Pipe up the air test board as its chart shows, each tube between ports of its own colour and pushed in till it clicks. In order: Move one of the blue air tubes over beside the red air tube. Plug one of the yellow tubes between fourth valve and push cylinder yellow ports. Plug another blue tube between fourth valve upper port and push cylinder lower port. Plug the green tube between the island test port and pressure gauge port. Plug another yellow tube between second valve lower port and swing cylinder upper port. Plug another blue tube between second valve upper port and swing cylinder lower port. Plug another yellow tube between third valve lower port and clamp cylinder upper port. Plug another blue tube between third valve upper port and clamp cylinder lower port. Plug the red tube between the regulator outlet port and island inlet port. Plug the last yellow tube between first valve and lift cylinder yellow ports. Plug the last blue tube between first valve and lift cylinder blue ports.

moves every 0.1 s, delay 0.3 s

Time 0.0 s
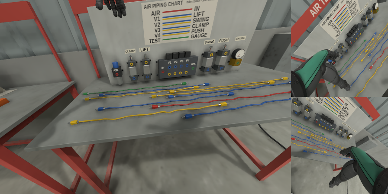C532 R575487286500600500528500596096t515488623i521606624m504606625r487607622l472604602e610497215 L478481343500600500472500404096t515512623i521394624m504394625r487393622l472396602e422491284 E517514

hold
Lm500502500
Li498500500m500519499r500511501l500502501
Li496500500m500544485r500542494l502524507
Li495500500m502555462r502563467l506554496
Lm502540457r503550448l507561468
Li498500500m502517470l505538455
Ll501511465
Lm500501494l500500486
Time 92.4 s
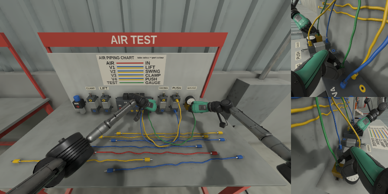C533 R584616388500565576400500500000t512537623i517558626m506545563r490543556l478542551e604574273 L505616391482568571404473502000t521463624i516441625m506455562r490457556l478458551e444578292 E500530

R500499515
hold
R500499514
hold
hold
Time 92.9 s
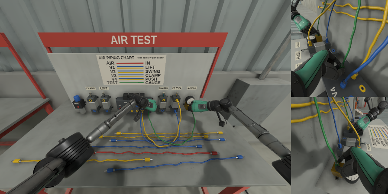C533 R584615390500565576400500500000t515537623i517559626m506545563r490543556l478542551e602573275 L505616391482568571404473502000t521463624i516441625m506455562r490457556l478458551e444578292 E500530

R500499512
R499499512
hold
R499500513
R500500514
R500499515
R500500515
R499500515
R499500515
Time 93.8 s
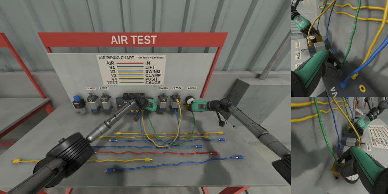C533 R584615390500565576400500500000t515537623i517559626m506545563r490543556l478542551e602573275 L505616391482568571404473502000t521463624i516441625m506455562r490457556l478458551e444578292 E500530

R499499515
hold
hold
hold
R499499512
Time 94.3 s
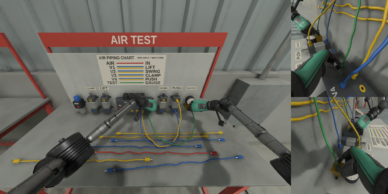C533 R584615391500565576400500499000t516537623i517559626m506545563r490543556l478542551e601573276 L505616391482568571404473502000t521463624i516441625m506455562r490457556l478458551e444578292 E500530

R500499511
R500499512
hold
R500499513
R500499514
R500500514
R499500514
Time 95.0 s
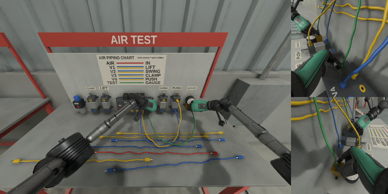C533 R584615391500565576400500500000t516537623i517559626m506545563r490543556l478542551e601573276 L505616390482568571404473502000t521463624i516441625m506455562r490457556l478458551e444578292 E500530

R499499514
hold
hold
R500499506t501515494i502482493
R500500499t499500500i500499500
R499500499t500499500i500501500
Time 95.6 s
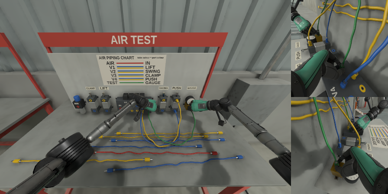C533 R584615391500565576400500499000t517537623i517559626m506545563r490543556l478542551e601573276 L505616391482568571404473502000t521463624i516441625m506455562r490457556l478458551e444578292 E500530

R499500500t501499500i500501500
R500502498t501499499i500502499
R500504495i500502499
Rt500495500i499505499m500499504r500499504l500500502
Rt499495501m500498507l500499503
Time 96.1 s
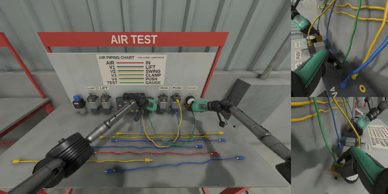C533 R584615389500564577400500500005t516534624i517561627m506545563r490543556l478542551e603574273 L505616390482568571404473502000t521463624i516441625m506455562r490457556l478458551e443578291 E500530

Ri499502500m500498508r500498507l501498506
Rt499503501i499496500m500500508r500498507l501498507
Rt499505500
Ri500495500
Rt500505500i501495500
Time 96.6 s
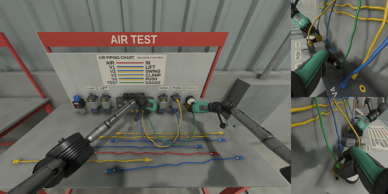C533 R585615387500564577400500500011t516529624i516566626m506542570r490541562l479540556e604574271 L505616390482568571404473502000t521463624i516441625m506455562r490457556l478458551e443578291 E500530

Ri500498500
Rt500499500i500498499
R500502502t501506497i501491497m500500499r500500499l500500499
Rt502514495i503484494m500500497r500500497l500500497
Rt502519493i504480492
Rm500500497r500500497l501500497
Rm500500497r500500497l501501498
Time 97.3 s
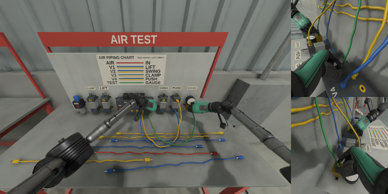C533 R584615387500564577400500500002t515535624i516560625m506544574r490540565l479539559e605574271 L505616390482568571404473502000t521463624i516441625m506455562r490457556l478458551e443578291 E500530

Rm500500497l501501498
Rm500500497r500500497l500500498
hold
Rm500500497r499500497l500500498
hold
Rt502517493m500500497r500501498l500501498
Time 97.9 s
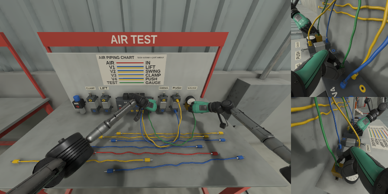C533 R585615387500564577400500500001t516536624i518559625m506544568r491540560l479540554e604574271 L505616390482568571404473502000t521463624i516441625m506455562r490457556l478458551e443578291 E500530

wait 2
R500501502t504525489i503473487m500501499r499502499l500501499
R500500504t504528487i503470485
R500499507m500501499
R501500510t505529487
R502501512t504528487r500501500
R503501513
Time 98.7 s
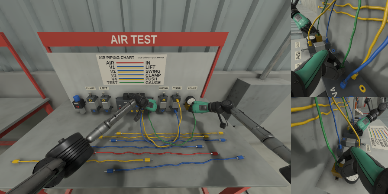C533 R584615387500564577400500500000t516536623i516559625m507545563r490542556l478542551e604574271 L505616390482568571404473502000t521463624i516441625m506455562r490457556l478458551e443578292 E500530

R503502514
R502502514
R501502514
R501501514
R501501514
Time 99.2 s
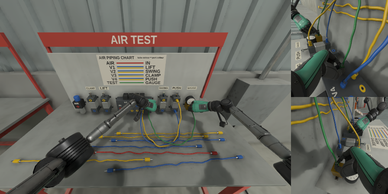C533 R585615389499565576400500499000t519537623i517560625m506545563r490543556l478542551e603574274 L505616391482568571404473502000t521463624i516441625m506455562r490457556l478458551e444578292 E500530

hold
hold
hold
R501502505t499514495i502483494 L498502504t499485495i503516494
R500502499t499500500i500499500e509499490 L498502499t500499500i500501500
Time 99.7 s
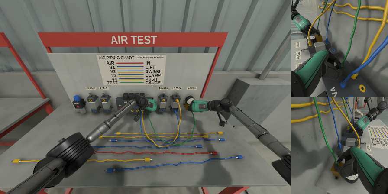C533 R585615390499565576400500499000t520537623i517560625m506545563r490543556l478542551e602574275 L505616391482568571404473502000t521463624i516441625m506455562r490457556l478458551e444578292 E500530

R500502499t500499500i500501500e508499493 L498502499t500501500i499499500
Rt501499500i500501500 Lt500501500i499499500
R499501500t501499500i500501500 Lt500502499i500499499
Rt501498500i500502500 Lt500503499i500499499
Rt498494500i499504499m500499504r500498503l500499503 Lt498507500i500496499m500501504r500501504l500502503
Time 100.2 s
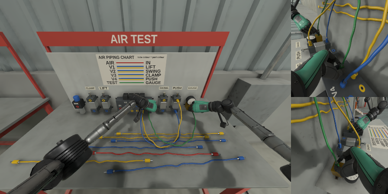C533 R585615387500564577400500500004t520535623i517562626m506545563r490543556l478542551e605573270 L505616388482567572404473501003t521465624i515438626m506455562r490457556l478458551e442579289 E500530

Rt496493500m500499506r500497504 L500500499t496506501i499496500l500501503
Rt496495501i498502500m500500506r500497504l501498506 Lm500501508r500502507l501502506
Rm500500506r500499505l501499504 L501500499t497502500i500499500m500500504l500501504
Ri499500500m500500502r500500504l500500503 Lt498501500i500501500m500500503r499499503l500500503
Rt499500500m500500502r500501503l500500502 Lm500500502r500500502l500500502
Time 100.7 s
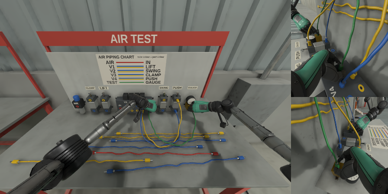C533 R585615387500564577400500500011t517528624i516566625m507544567r490540559l478540554e605573270 L505616388481567572404472501011t518471624i515433625m506456566r490458559l478459554e442579290 E500530

Rm500500502r500500502l500500502 Lr500500502
Rr500500502 Lm500500502
Rm500500502 Lm500500502r500501501l501500501
R500493497 L502492497m500500502r500501501
R500483491 L506480492m500500502
R500475485500502499500 L508472485501498499500m500499502l500501501
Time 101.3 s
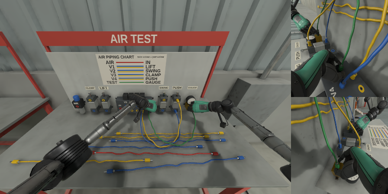C533 R585615387500564577400500500013t515527624i515566625m507544573r490540566l478540559e605573270 L505616388481567572404472501013t515473624i515433625m506457572r490459565l478460559e442579289 E500530

R499473481501505498500 L508470479502493497500
R498477478503508495500 L505475476502488496500
R497484477504512493500 L503481475503485495500
R498490477505516492500 L500488475503484494500
R499493476505517493500 L494491476504483494500
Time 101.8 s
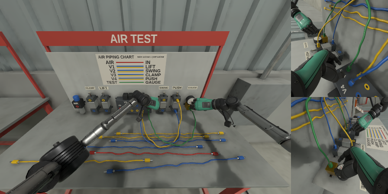C533 R585605381506563577400502505013t515527624i515566625m507544574r490540566l478540559e612570263 L508605381479567572403475494013t515473624i515433625m506456574r490460566l479461560e440580289 E500530

R501494477505517494500 L487493478504483494500
R506495479505518496500 L483494481504483495500
R511495482506519498500 L480495483504483495500
R515495484506519500500 L478496485504482496500
R517495486507519502500 L477498487504482497500
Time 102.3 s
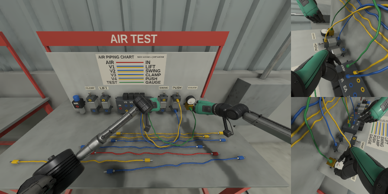C533 R586600369536554576407514534013t515527624i515566625m507544574r490540566l478540559e622560249 L505599369466565568407487465013t515473624i515433625m506456574r490460566l479461560e436588282 E500530

R519496488507518504500 L476498488504483497500
R520497489507518505500 L475498489504483498500
R521497490507518506500e500506488 L475498490504482499500
R521498490507518507500e498510489 L476499491503481499500
R521499491507518506500e498510491 L476499491502482499500
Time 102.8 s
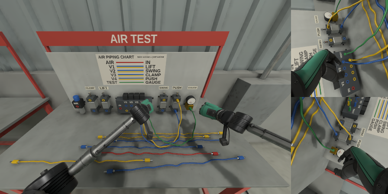C533 R596598361558548566423505563013t515527624i515566625m507544574r490540566l478540559e625559240 L492597361451563560422498438013t515473624i515433625m506456574r490460566l479461560e433594275 E500530

R521499491505518506500e497511494 L475500491501482500500
R521499491504518506500 L474501492501481500500
R521501492502519505500 L475502492501481500500
R522503492499519504500 L475503492500482500500
R521506493497519504500 L476506492499482501500
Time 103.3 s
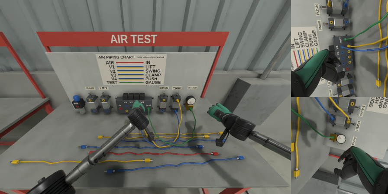C533 R609597354572550548450488586013t515527624i515566625m507544574r490540566l478540559e624564235 L477597355434562542449504414013t515473624i515433625m506456574r490460566l479461560e432598270 E500530

R519510494495519505500 L476509493498482501500
R515516496493518505500 L479514494498482500500
R510519498492517505500 L484519496498482499500
R506522500492515505500 L490525498497483499500
R502525501494512504500 L495528500498485500500
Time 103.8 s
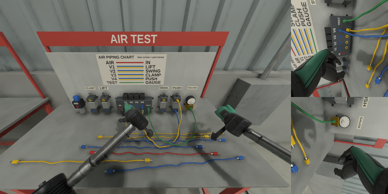C533 R619602350579559519483491598013t515527624i515566625m507544574r490540566l478540559e619573239 L464601350424563518480503402013t515473624i515433625m506456574r490460566l479461560e434599269 E500530

R500524501496507502500 L499527501499490500500
R500519500498503501500 L500522501
R500512499 L500514500
R500506499
R500501500
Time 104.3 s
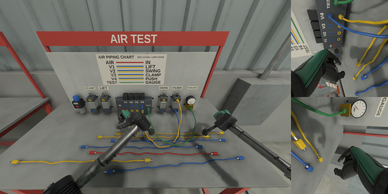C533 R621614349577564499501500600013t515527624i515566625m507544574r490540566l478540559e613581245 L461613349423564499501500400013t515473624i515433625m506456574r490460566l479461560e439600268 E500530

L500500500
hold
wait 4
L499499500
hold
hold
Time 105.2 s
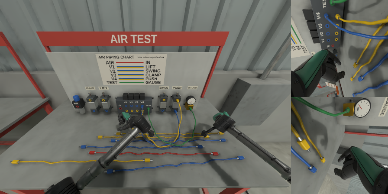C533 R621616349576565499501500600013t515527624i515566625m507544574r490540566l478540559e612582245 L461616349423564500501500400013t515473624i515433625m506456574r490460566l479461560e440601267 E500530

hold
R499514501 L496513503493500500500
R498527503 L494526506487500500500e503496506
R497535503 L495532506486500499500
R498532502t500502500i500498500 L498531504489500499500t500498500i500503500
R499526500t500505500i500496500 L499525501t499496500i500505500
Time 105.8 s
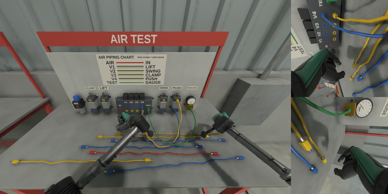C533 R620622350576565499501500600013t515527624i515566625m507544574r490540566l478540559e610584246 L460621350423564494501491400013t515473624i515433625m506456574r490460566l479461560e440600268 E500530

R500517499i500496500 L500517500498500500500i500505500
R500508499t499504500i500496500 L500508499t500496500i501505500
Rt500504500i501496500 L500502500t500497500i500505500
Rt500504500i501495500 Lt500502500i500505500
Rt500504500i500495500 Lt501500500i500502499
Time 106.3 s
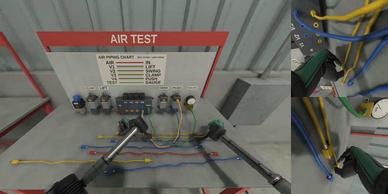C533 R620633350576565499501500600007t515532624i515563625m507544574r490540566l478540559e607588246 L459632351423563486501480402007t515469624i515438626m506456574r490460566l479461560e442600269 E500530

Rt500504499i500496499 Lt501491498i501508497m500500499r500500499l500499499
Rt501511496i502489496m500500498r500501498l501500498 Lt501483495i502513495m500500497r500500497l501500497
R500498499t502519492i503482492m500500497r500500497 L500498498i502512496l501500497
R499491493i503482492m500500497r500500497l501500497e507494496 L501491493i502513495m500500497r500500497l501500497
R498482485t502520493i503481493m500500497r500500497e513489490 L502482485501501500500t502486496i502514495m500500497r500500497l501500497
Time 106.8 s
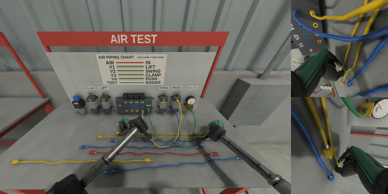C533 R620633350576565499501500600002t515534624i516559626m507544573r490540565l479540559e607588245 L459632351423563487501481402003t515467624i516443625m506456573r490460565l479461559e442600269 E500530

R497476473496498499500m500500497r500500497l500500498e520481482 L503475473502503501500m500500497r500500497
R497473463492495497500m500500497r500500497l500500498 L503473461504506502500t503485495i503516494m500500497r500500497l500500498
R498476454488492496500t502519493m500500497r500500497l500500498 L502476452506510503500t503483494i503518493m500500497r500500497l500500498
R498482450486491495500 L501482447507512503500t503482493i503519492m500500497l500499498e476515458
R496484453485491494500m500500497r500501497l500501498 L500484450507512503500m500500497r500499498l500499498e484516451
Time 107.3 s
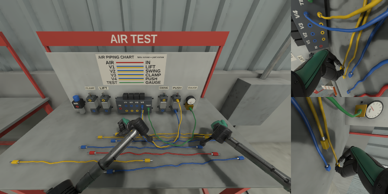C533 R619626342577564499499503600001t515536624i516559626m507544569r490540561l479540555e612584241 L460625343423563491498483401002t514466624i516442625m507456569r490460560l480461555e439602265 E500530

R495483458486491494500 L500484455506511503500m500500497e491513451
R489477470487490494500i504480492m500500497l500501498 L500477468505512504500t502483494m500500497l500499499e491507464
R480466486486489493500 L501466485505513504500m500499498r499499499
R475460503487489492500m500501498r500501499l500501499 L502461502505514503500
R474461516488488492500 L503463516504515503500
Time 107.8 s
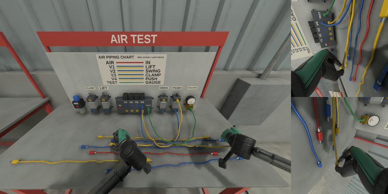C533 R617615319583555500483526595001t515536624i516559626m507544565r490541557l478541552e626557231 L461614319421559515477495403002t515465623i516442625m507456564r491460557l479460552e429609244 E500530

R471467524490486493500 L504467523502515503500r500498499l500499499
R466471527493484493500t504518493r499502499 L505471527501516504500
R462475528496483493500 L505475528499516504500
R459478527499481495500 L505479528498516504500
R458482526502481498500t505518493 L506483527497516503500
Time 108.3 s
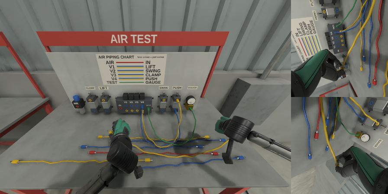C533 R603596325589545510467547582001t514536624i519559626m507545562r490542556l478542551e624562237 L463596325425553540452499412002t515466623i516442625m507455563r490458556l478459551e424607245 E500530

R457486525504481502500 L507486526497516504500
R456488525506481505500 L508488526496516504500
R456490525507482507500 L508490527496516504500
R456491525506483509500 L508491527496516503500
R455492525505483511500 L507493526496516502500
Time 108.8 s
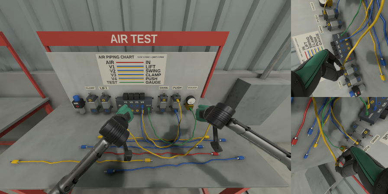C533 R581586340583540540444548568001t515536624i519559626m507545562r490543555l478542551e615575251 L467586340435550557430490429002t515466623i516442625m507455563r490457556l478458551e423603256 E500530

R455492525505484512500t505518494i500480491 L507493526496516501500
R455493524504484512500 L507493525496516500500
R454494522502484512500 L508494523497517498500
R453496520501484513500t503520493i503482493 L508497520497517496500
R459500519499484513500 L506506520497516494500
